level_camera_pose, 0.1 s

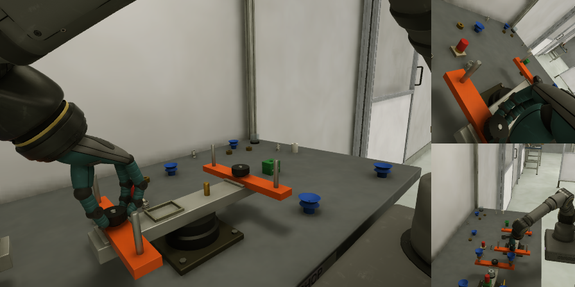R -141 153 289, 0 100 1, 58 0 81, 22, tips 6 22 104, 19 56 105, 3 57 105. Base. Camera 247, -1 23 97, 100 6 0
R465538322500600501558500581022t500500500i500500500m500500500 B500500500

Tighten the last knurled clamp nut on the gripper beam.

R465538322500600500553500585022t500499500i501501500m500501500
